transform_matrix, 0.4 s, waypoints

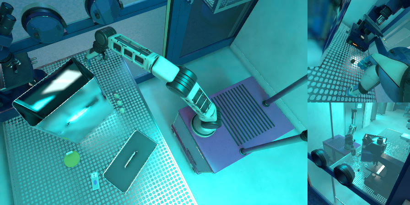R 794 -595 1074, 0 0 -100, 93 -37 0, 62, tips 13 2 105, 18 77 106, 3 77 105, -10 77 102, -24 78 91. Camera 753 67 1887, -17 -34 -92, -90 44 1
matrix: 0.372 0.928 0.001 0.794 0.928 -0.372 -0.001 -0.595 -0.001 0.002 -1.000 1.074; gripper: 0.062; thumb: 0.013 0.002 0.105; index: 0.018 0.077 0.106; middle: 0.003 0.077 0.105; ring: -0.010 0.077 0.102; little: -0.024 0.078 0.091

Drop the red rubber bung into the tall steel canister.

matrix: 0.374 0.927 0.003 0.909 0.927 -0.374 -0.003 -0.658 -0.002 0.004 -1.000 0.979; ring: -0.011 0.077 0.102
